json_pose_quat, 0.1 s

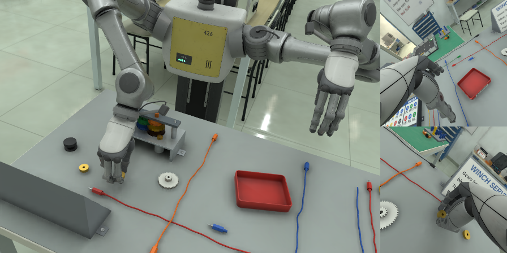R 771 -21 36, -1 0 -100, 100 -6 0, 17, tips 16 33 134, 25 65 135, 7 67 135, -11 47 60. L 601 413 245, 0 0 -100, -100 0 0, 104, tips 9 10 133, 25 -112 135, 6 -113 135, -11 -113 131. Camera 1286 244 648, -78 -15 -61, -27 96 11
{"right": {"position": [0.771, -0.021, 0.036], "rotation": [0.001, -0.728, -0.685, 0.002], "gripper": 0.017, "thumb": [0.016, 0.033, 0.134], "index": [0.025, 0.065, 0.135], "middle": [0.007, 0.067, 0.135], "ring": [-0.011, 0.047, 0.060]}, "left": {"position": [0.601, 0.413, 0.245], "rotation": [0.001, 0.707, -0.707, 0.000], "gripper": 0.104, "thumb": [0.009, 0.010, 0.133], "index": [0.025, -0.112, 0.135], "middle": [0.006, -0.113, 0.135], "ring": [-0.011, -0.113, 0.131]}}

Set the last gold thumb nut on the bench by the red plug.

{"right": {"position": [0.773, -0.022, 0.017], "rotation": [0.001, -0.739, -0.674, 0.002], "gripper": 0.002, "thumb": [0.014, 0.041, 0.132], "index": [0.025, 0.062, 0.134], "middle": [0.007, 0.064, 0.134]}, "left": {"rotation": [0.002, 0.707, -0.707, 0.000]}}
